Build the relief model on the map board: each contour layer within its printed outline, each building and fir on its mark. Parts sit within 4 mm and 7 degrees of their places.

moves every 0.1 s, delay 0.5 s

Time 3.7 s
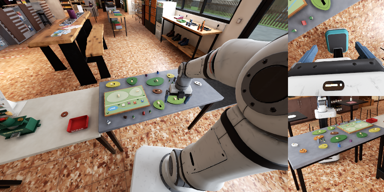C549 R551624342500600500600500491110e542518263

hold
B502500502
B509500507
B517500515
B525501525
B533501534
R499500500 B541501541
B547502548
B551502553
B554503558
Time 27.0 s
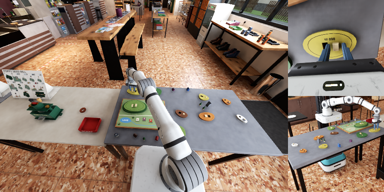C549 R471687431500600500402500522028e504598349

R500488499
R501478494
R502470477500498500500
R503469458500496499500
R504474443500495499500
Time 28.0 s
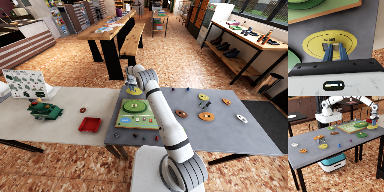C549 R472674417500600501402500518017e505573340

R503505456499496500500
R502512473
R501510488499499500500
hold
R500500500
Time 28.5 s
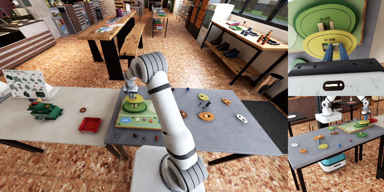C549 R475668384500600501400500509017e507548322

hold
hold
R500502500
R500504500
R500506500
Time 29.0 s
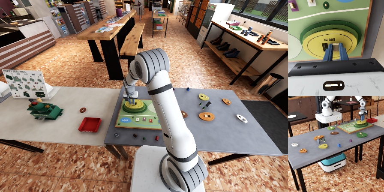C549 R475671376500600500400500507017e507546319

R500506500
R500505500
R500505500
R500506499
R500506499
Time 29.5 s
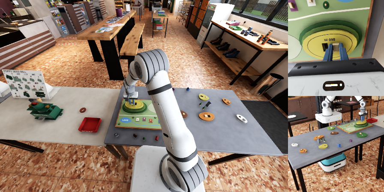C549 R475673376500600500400500507017e507547320

R500504499
hold
R500501500
hold
hold
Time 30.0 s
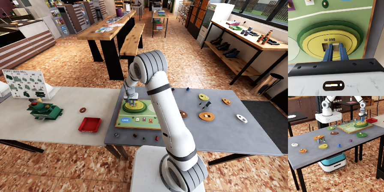C549 R475676376500600500400500507017e506549321

R500500500
hold
hold
hold
R500500500500500500510
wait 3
R500496500
R501487500
R509480498500502500509
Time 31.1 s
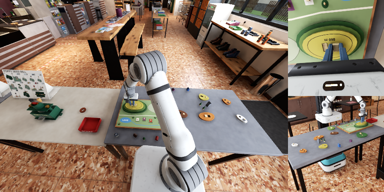C549 R475676376500600500400500507027e506549322

R528479495500507500500
R547483493500512500500
R559489493500516500500
R563496491500517500500
R564500491500517499500
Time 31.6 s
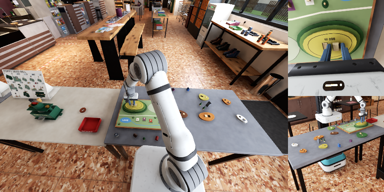C549 R476673376500600500400500507027e508546319

R564502491500517499500
R564504491500517499500
R564505491500517500500
R564505491500517500500
R565505491500517499500
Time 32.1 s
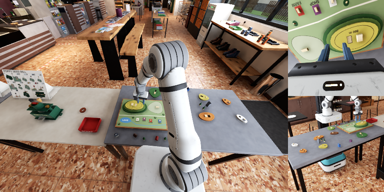C549 R502667372499600500405499531036e523538315

R565505491500517499500
R564505491500517499500
R564505491500517499500
R565506491500516499500
R565506491500516499500
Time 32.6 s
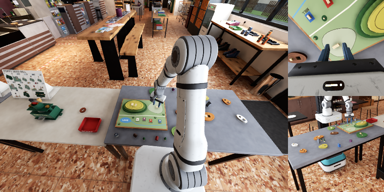C549 R534669368499600500419499558036e539535314

R565505492499517499500
R564504492499517499500
R565505491500517500500
R565504491500517500500
R565504491500517499500
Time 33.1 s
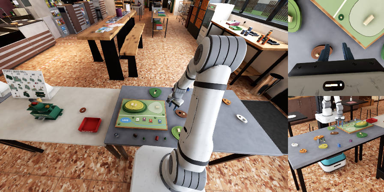C549 R567672363500600501439499579036e557536313

R564504492500517499500
R563506491500517499500
R561509492500516499500
R552511493500513499500
R537513495500509499500
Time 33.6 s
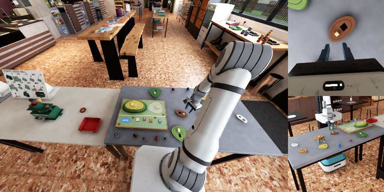C549 R600674358499600500466500594036e575540312

R522511497500506499500
R510507499
hold
hold
hold
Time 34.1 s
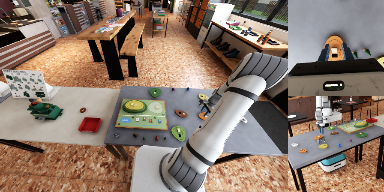C549 R629679353499600500493500600036e590549311

R499505500
R499511500
R499514499
R500513499500500500475
R500508500
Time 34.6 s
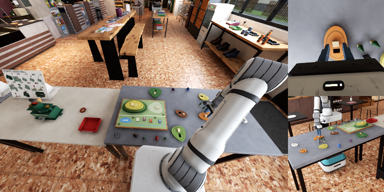C549 R634681353500600500496500600036e592550311

hold
R500500500
hold
hold
R500498500
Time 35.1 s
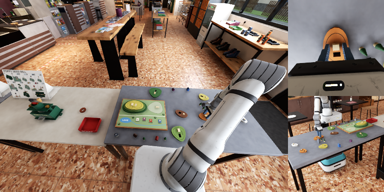C549 R633687353500600500496500600029e594553313

R499488500500501500500
R495477501500503500500
R479468503500513500500
R462466506500524501500
R446472508500533501500
R438482509500538501500
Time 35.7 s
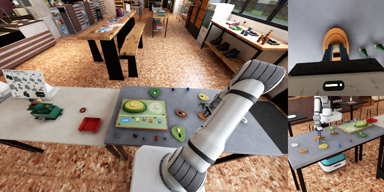C549 R633685353500600500497500600019e594552312

R433491510500540501500
R433497511500541501500
R432500510500542501500
R432500510500542501500
R432500510500542501500
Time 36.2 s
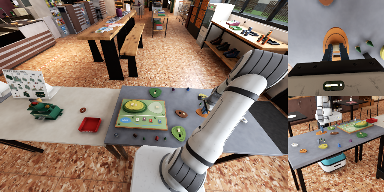C549 R616672356500600500533499594019e578540309

R433500510500542501500
R433498510500541501500
R432495510500541501500
R432492510500542501500
R433490510501542501500
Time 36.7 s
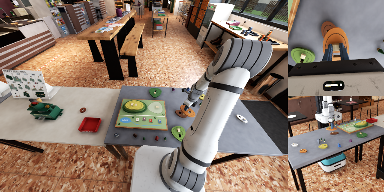C549 R578671361501600500591499541019e560536312

R433490511501542501500
R432490511500541501500
R432491511500541501500
R432492510500542501500
R432493510500542501500
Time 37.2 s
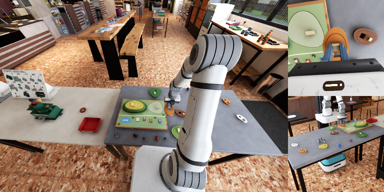C549 R548668366501600500597499475019e542534312

R432496511500542501500
R435502511501540501500
R440507509501537501500
R456512507500527501500
R473515505500516501500
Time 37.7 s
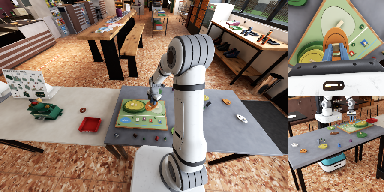C549 R510663372501600500548499412019e526535312

R488511503500507501500
R496504501
hold
hold
hold
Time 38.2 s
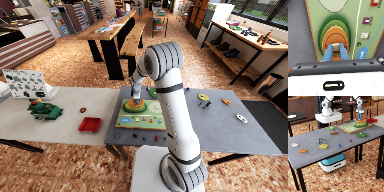C549 R485666376501600500497500400019e513542317

R500502500
R501504500
R501506500
R501506500
R500506500
